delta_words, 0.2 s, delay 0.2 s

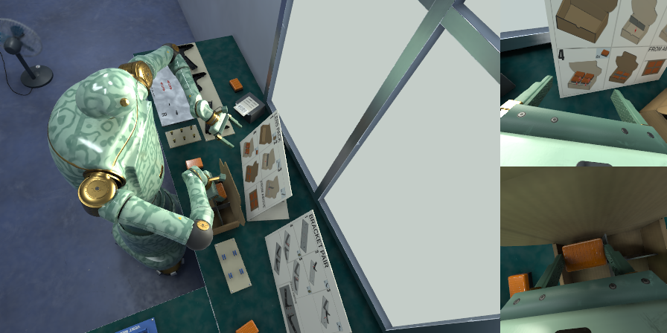R -23 1286 599, 44 88 17, 36 0 -93, 75. L 42 1252 870, 78 58 -24, -30 0 -95, 110. Base. Camera 2177, 8 87 49, 100 -9 0

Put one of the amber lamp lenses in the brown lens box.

R right 3 down 31 tipaway 0 close 2 L right 0 B500500500
